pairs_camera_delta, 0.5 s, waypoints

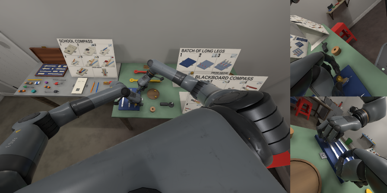R -22 -58 801, -13 54 83, -85 37 -37, 0, tips 35 77 94, 30 110 121, 6 40 65, -13 37 60. L -67 59 734, -1 47 88, -100 -8 3, 8, tips 17 -29 107, 25 -64 109, 6 -44 75, -13 -40 66. Base. Head -24 61. Camera 695, 0 -48 -88

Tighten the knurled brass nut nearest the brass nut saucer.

R: position x=+1 y=+1 z=+3 rotation rx=+0.3 ry=+0.5 rz=-0.2 grip=+1 thumb thumb_x=+0 thumb_y=+0 thumb_z=+0 index index_x=+1 index_y=-4 index_z=+2 middle middle_x=+0 middle_y=+0 middle_z=+0 ring ring_x=+0 ring_y=+0 ring_z=+0 | L: position x=+4 y=+4 z=-4 rotation rx=-0.9 ry=+29.6 rz=+53.4 grip=+1 thumb thumb_x=-1 thumb_y=+0 thumb_z=+0 index index_x=+0 index_y=+1 index_z=+0 middle middle_x=+0 middle_y=+0 middle_z=+0 ring ring_x=+0 ring_y=+0 ring_z=+0
